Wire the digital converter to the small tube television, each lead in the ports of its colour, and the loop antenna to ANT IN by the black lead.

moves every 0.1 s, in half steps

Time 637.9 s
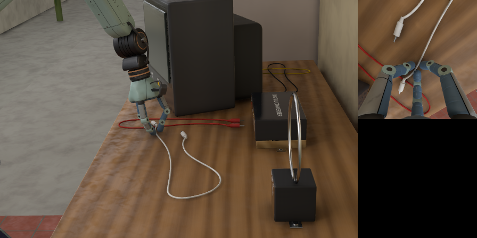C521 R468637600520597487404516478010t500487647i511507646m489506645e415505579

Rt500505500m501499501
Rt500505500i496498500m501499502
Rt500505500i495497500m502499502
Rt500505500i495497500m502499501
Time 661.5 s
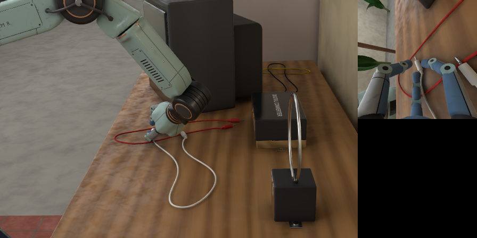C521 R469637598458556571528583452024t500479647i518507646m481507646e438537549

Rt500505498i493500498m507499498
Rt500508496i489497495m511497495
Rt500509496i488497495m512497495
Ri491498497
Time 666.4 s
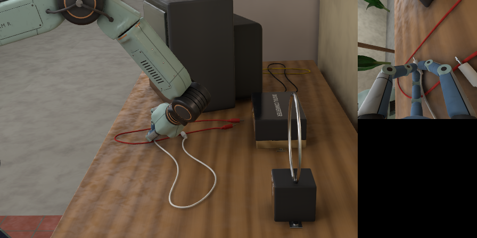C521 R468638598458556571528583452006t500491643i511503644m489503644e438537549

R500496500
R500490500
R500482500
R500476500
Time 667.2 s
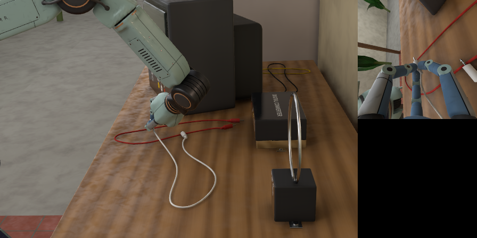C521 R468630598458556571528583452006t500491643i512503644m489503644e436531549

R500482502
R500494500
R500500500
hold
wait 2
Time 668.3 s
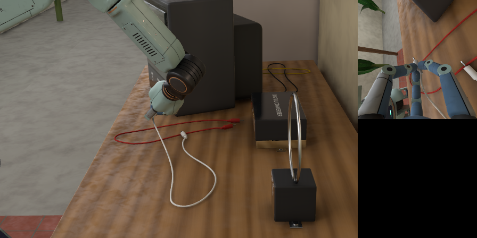C521 R469623600464562570528578445006t500491642i511503644m489503644e432523550

R500472525473522490500
R500478525473526490500
R498482523473526490500
R495486522475528492500
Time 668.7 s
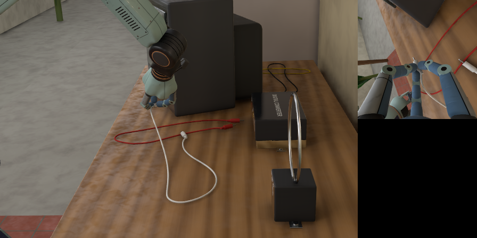C521 R469619605481577561521564426006t500491642i511503644m489503644e424508555

R496486524477530491500
R496490524479532491500
R494492524480532493500
R492494525482534494500
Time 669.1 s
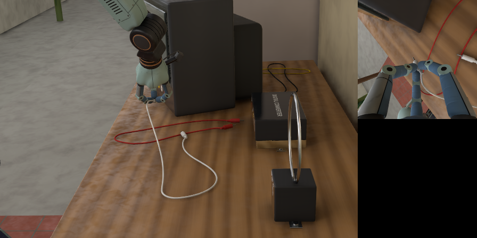C521 R468617610499586550504550414006t500491642i511503644m489503644e415499560

R492496527486536493500
R492498527490536492500
R491498529490536492500
R491498531492538494500
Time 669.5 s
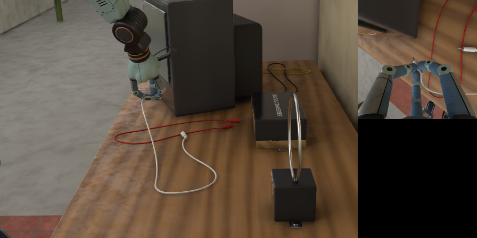C521 R467617616516590541483544412006t500491642i511503644m489503644e409493565

R489498532496538493500
R487498532498538492500
R488498534502536491500
R487498536503538489500
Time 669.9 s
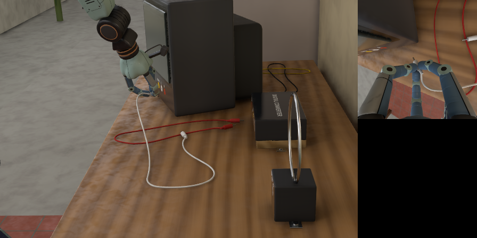C521 R465616623532588534461545420006t500491642i511503644m489503644e404491570

R484498535503538489500
R483498537507536488500
R481500540511534487500
R478504545514532484500
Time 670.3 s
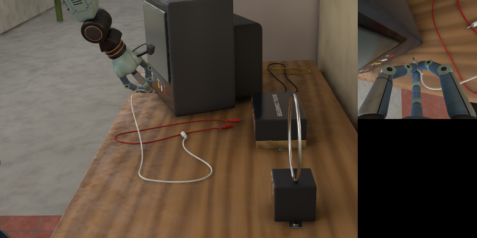C521 R462616629547584529447552433006t500491642i511503644m489503644e400490577

R473508550515532484500
R469510557518530483500
R462510561520528481500
R457512565522524480500
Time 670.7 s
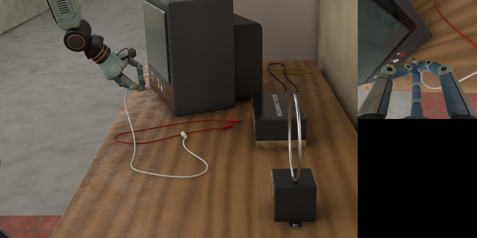C521 R455618643565571526442569456006t500491642i511503644m489503644e397495589

R453514568526520479500
R455516567528516479500
R460520564528514481500
R492526551519510487500
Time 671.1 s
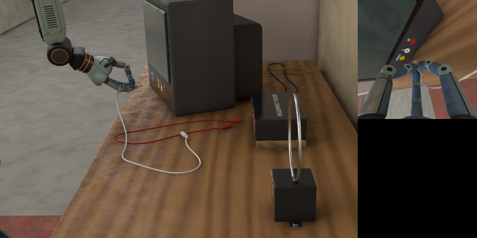C521 R446621657577556530449583478006t500491642i511503644m489503644e393504605

R521528534511504493500
R525518516
hold
hold
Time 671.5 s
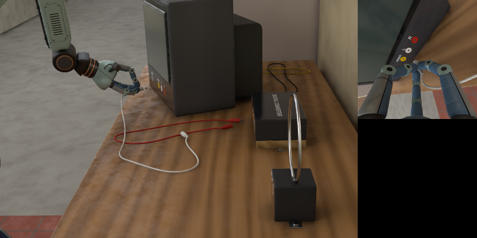C521 R450624660579553531450585481006t500491642i512503644m489503644e395510609

hold
hold
hold
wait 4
R515502509
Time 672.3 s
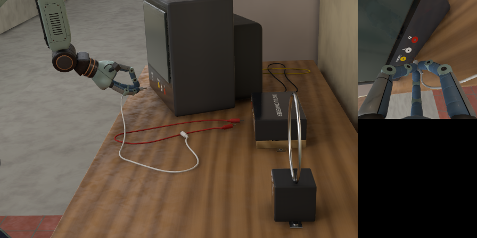C521 R450624660579553531450585480006t500491642i512503644m489503644e395510609

R531504517
R537506517
R535506516
R521504509
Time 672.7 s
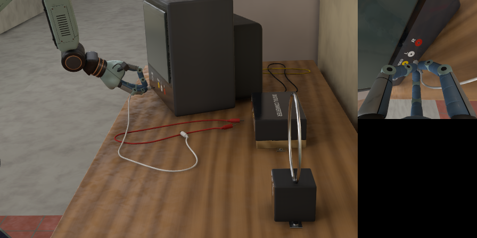C521 R457625664579553531450585480006t500491642i512503644m489503644e398513609

hold
hold
hold
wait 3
R509500504499498502500
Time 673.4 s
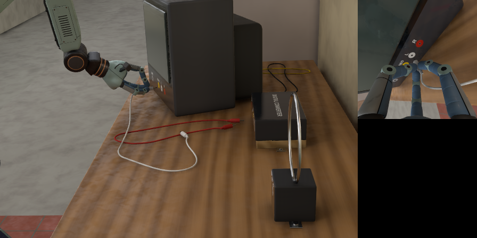C521 R458626664579554531450584480006t500491642i512503644m489503644e398513609

R518502508499496502500
R517504508
R510506506
R506504507
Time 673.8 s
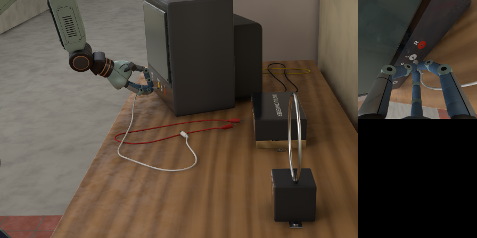C521 R461627666578554532450584479006t500491642i512503644m489503644e400514609

R505504505502500501500
R507502502516500504500
R508500498531500509500
R507500496538500511500
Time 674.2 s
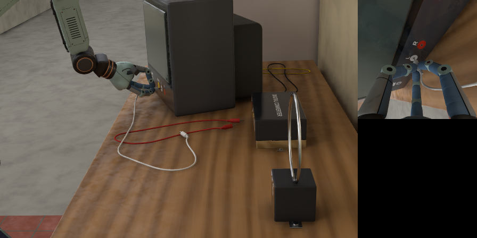C521 R462627666575553540446584492006t500491642i511503644m489503644e402515607

R505500495536500512500
R503500497522500507500
hold
hold
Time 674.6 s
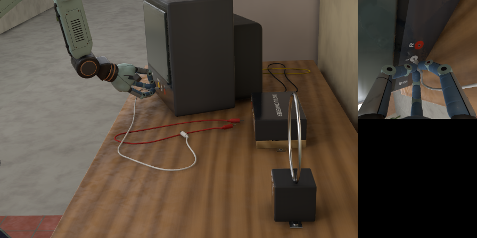C521 R463627666573550547442582503006t500491642i511503644m489504644e404515605

hold
hold
hold
R502500501
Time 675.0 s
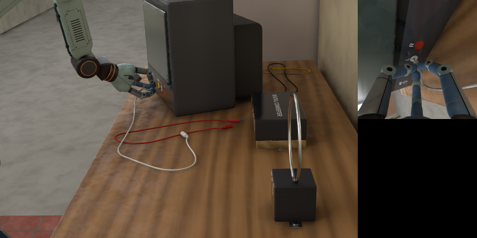C521 R463627666573550547442582503006t500491642i511503644m489504644e404515605

hold
R502500500
R502500500
hold
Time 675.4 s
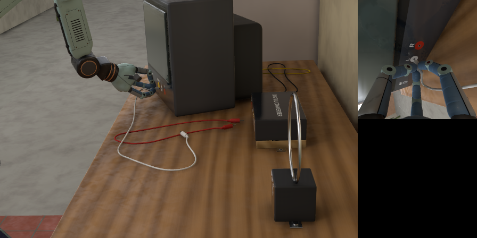C521 R463627666573550547442582503006t500491642i511503644m489504644e405515605

hold
R502500501489500497500
R503500503475500492500
R502500508466500490500
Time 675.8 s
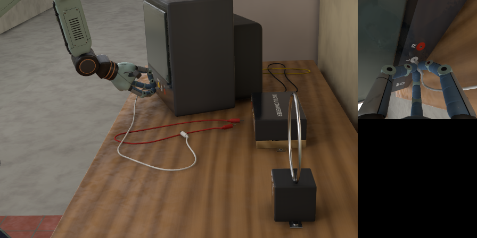C521 R463627666575552541446584493006t500491642i511504644m489504644e403515606

R502500508462500489500
R502500508460500489500
R500500508460500489500
R500502506462500489500
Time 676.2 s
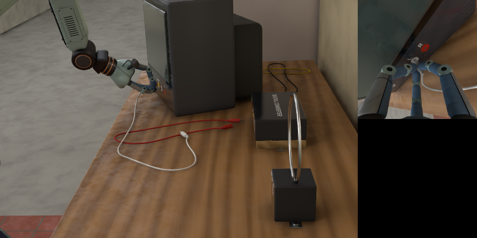C521 R463627667579555527452583472006t500491642i511504644m489504644e400516610

R500502506462500489500
R499502504471500491500
R499502502487500497500
hold
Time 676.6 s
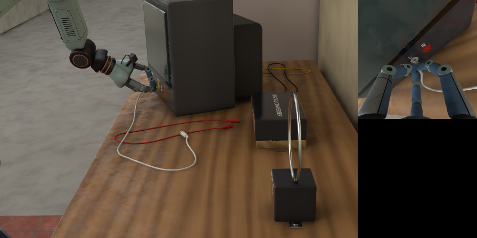C521 R463627667582555517456578456006t500491642i511504644m489503644e397518614

hold
hold
hold
hold
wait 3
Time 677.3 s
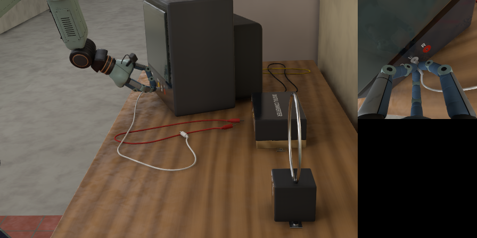C521 R463627667582555517456579456006t500491642i511504644m489503644e397518614

R500500500516500504500
R501500498531500509500
R503498495538500511500
R503500495535500510500t500499500
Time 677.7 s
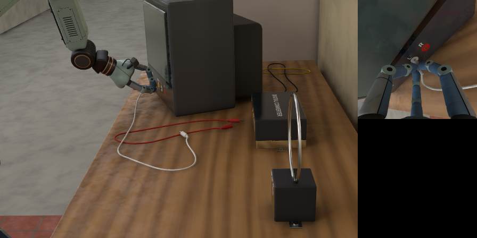C521 R463627667579555527452583471006t500491642i511504644m489503644e399516610

R501500498522500507500t500497502i496500499m504501499
Rt500493503i502504501m499504501
Rt500491503i505506502m495506502
Rt500492502i506506502m495506502
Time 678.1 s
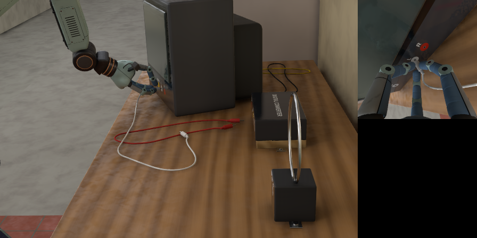C521 R463627667577555532449584479013t500485645i513506645m487506645e401515609

Ri505505502m495505502
R502502500500500498500t500497501i504503501m496503501
R500502500502502491500i502501500m498501500
R500506500506506484500m499500500
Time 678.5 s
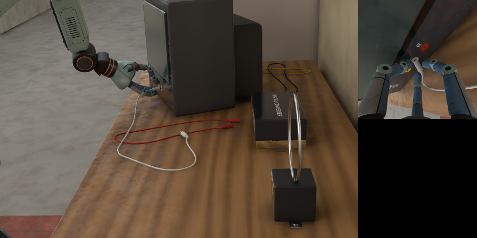C521 R464627667579553532451585480026t500480647i518511647m482511646e401516610

R500508502507510478500
R500508502508512475500
R500508500509510477500
R500506500506506482500
